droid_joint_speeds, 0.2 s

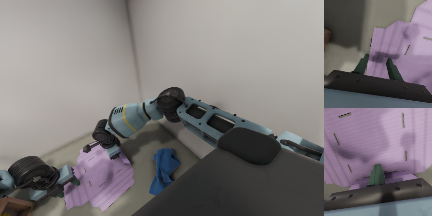R joints 104 3 -113 67 96 -61 -35, 515 21 14, -1 9 -100, 99 16 1, 0. L joints 113 37 -125 97 -92 55 -110, 478 220 13, 1 -2 -100, 16 -99 2, 50. Torso joints 457. Base. Camera 148 -46 583, 64 -42 -65, -55 -84 0

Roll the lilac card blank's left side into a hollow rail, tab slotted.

[0.00, 0.00, 0.00, 0.00, 0.00, 0.00, 0.00, 1.00, 0.00, 0.00, 0.00, 0.00, 0.00, 0.00, 0.00, 0.55, 0.000, 0.000, 0.000, 0.00]
